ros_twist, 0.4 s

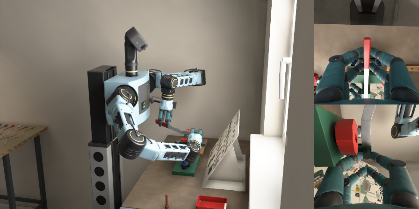R 392 -28 967, -1 100 2, 0 -2 100, 10, tips 18 -13 130, 19 13 130, -19 5 130, -19 -5 130. L 219 -3 1005, -12 0 -99, -2 100 0, 6, tips 18 11 130, 19 -10 130, -19 -11 130, -19 11 131. Base. Camera 633 -1688 1581, -25 93 -26, 97 25 -2

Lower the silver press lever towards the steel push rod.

right_twist: {linear: {x: -0.002, y: 0.001, z: -0.002}, angular: {x: 0.00, y: 0.00, z: 0.00}}
right_gripper: {position: 0.017}
right_thumb: {thumb_x: 0.000, thumb_y: -0.044, thumb_z: 0.013}
right_index: {index_x: 0.003, index_y: 0.066, index_z: 0.028}
right_middle: {middle_x: 0.000, middle_y: 0.057, middle_z: 0.026}
right_ring: {ring_x: 0.000, ring_y: -0.057, ring_z: 0.026}
left_twist: {linear: {x: 0.000, y: 0.000, z: 0.000}, angular: {x: 0.00, y: 0.00, z: 0.00}}
left_gripper: {position: 0.000}
left_thumb: {thumb_x: 0.000, thumb_y: 0.000, thumb_z: 0.000}
left_index: {index_x: 0.000, index_y: 0.000, index_z: 0.000}
left_middle: {middle_x: 0.000, middle_y: 0.000, middle_z: 0.000}
left_ring: {ring_x: 0.000, ring_y: 0.000, ring_z: 0.000}
cmd_vel: {linear: {x: 0.000, y: 0.000}, angular: {z: 0.000}}
